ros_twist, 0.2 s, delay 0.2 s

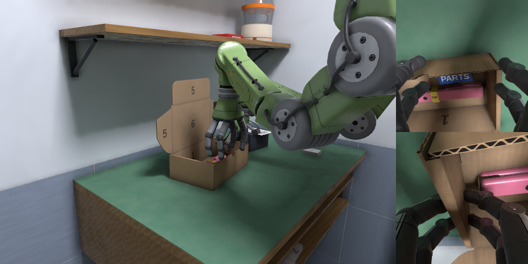R 531 -121 53, 42 0 -91, -2 100 0, 4, tips 18 -12 146, 18 8 145, -18 13 147, -18 -7 146. L 404 49 113, 0 0 -100, -1 100 0, 88, tips 19 52 147, 18 -52 147, -18 -52 147, -18 52 146. Base. Camera -45 675 366, 65 -72 -26, -74 -67 1

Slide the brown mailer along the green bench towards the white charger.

right_twist: {linear: {x: 0.000, y: 0.000, z: 0.000}, angular: {x: 0.00, y: 0.00, z: 0.00}}
right_gripper: {position: 0.000}
right_thumb: {thumb_x: 0.005, thumb_y: -0.001, thumb_z: 0.003}
right_index: {index_x: 0.000, index_y: 0.000, index_z: 0.000}
right_middle: {middle_x: 0.000, middle_y: 0.000, middle_z: 0.000}
right_ring: {ring_x: 0.000, ring_y: 0.000, ring_z: 0.000}
left_twist: {linear: {x: -0.002, y: 0.000, z: 0.001}, angular: {x: 0.00, y: 0.00, z: 0.00}}
left_gripper: {position: 0.088}
left_thumb: {thumb_x: 0.000, thumb_y: 0.000, thumb_z: 0.000}
left_index: {index_x: 0.000, index_y: 0.000, index_z: 0.000}
left_middle: {middle_x: 0.000, middle_y: 0.000, middle_z: 0.000}
left_ring: {ring_x: 0.000, ring_y: 0.000, ring_z: 0.000}
cmd_vel: {linear: {x: 0.000, y: 0.000}, angular: {z: 0.00}}
